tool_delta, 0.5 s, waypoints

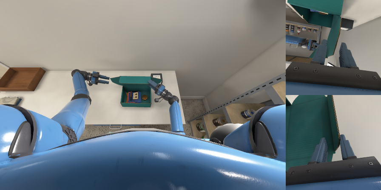R 53 617 423, -76 -7 65, 1 -100 -10, 34. L -304 676 487, 90 42 5, -6 0 100, 34. Base. Head 0 63. Camera 897, 0 89 46, 100 0 0

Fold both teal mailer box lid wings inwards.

R499508496512500514532 L500500500500500500499 B500500500
